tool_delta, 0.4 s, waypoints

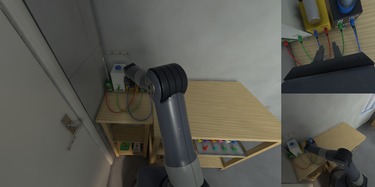R -52 531 620, 0 91 43, 100 1 -2, 30. Base. Camera 658, 0 69 72, 100 0 0

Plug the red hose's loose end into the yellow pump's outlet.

R481500476500499500500 B500500500
